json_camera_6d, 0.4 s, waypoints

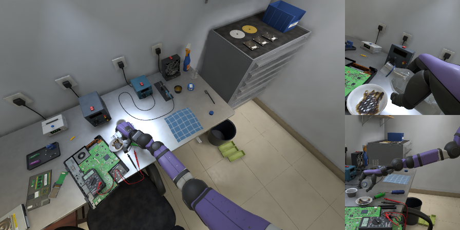R -318 108 823, -54 33 77, -56 -83 -4, 30, tips 17 14 122, 20 65 123, 2 54 125, -12 57 119, -27 66 108. Base. Camera 844, 0 -51 -86
{"arm": {"position": [-0.318, 0.108, 0.823], "rotation": [-0.628, 0.454, -0.632, -0.558, -0.829, -0.042], "gripper": 0.030, "thumb": [0.017, 0.014, 0.122], "index": [0.020, 0.065, 0.123], "middle": [0.002, 0.054, 0.125], "ring": [-0.012, 0.057, 0.119], "little": [-0.027, 0.066, 0.108]}, "base": [0.000, 0.000, 0.000]}

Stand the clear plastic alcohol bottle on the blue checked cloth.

{"arm": {"position": [-0.317, 0.117, 0.844], "rotation": [-0.626, 0.628, -0.462, -0.660, -0.742, -0.115], "gripper": 0.016, "thumb": [0.016, 0.032, 0.118], "index": [0.020, 0.047, 0.118], "middle": [0.004, 0.043, 0.120], "ring": [-0.012, 0.055, 0.118], "little": [-0.028, 0.066, 0.108]}, "base": [0.000, 0.000, 0.000]}
